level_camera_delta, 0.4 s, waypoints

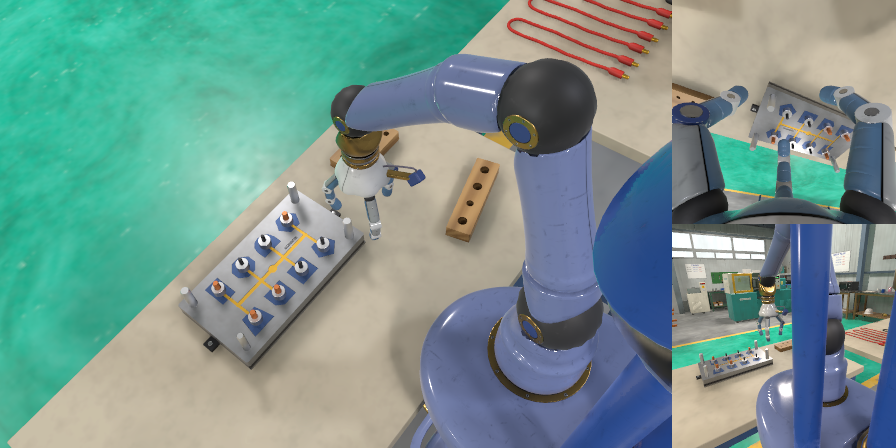R -41 926 625, -1 100 0, -72 -1 -70, 90, tips 0 -53 147, 45 26 147, -46 26 147. Base. Camera 1965, -9 84 54, 99 10 0

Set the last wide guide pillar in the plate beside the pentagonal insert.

R508505494500478499501t500500500i501500500m499501500
